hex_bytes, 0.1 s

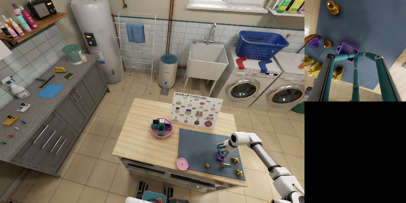R 542 1064 324, 0 100 0, 31 0 95, 0, tips 0 -4 198, 4 5 198, -3 5 198. Base. Camera 1111, -1 78 63, 100 1 0

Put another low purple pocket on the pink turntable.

800800800800800800935800800800800800800800800800800800800
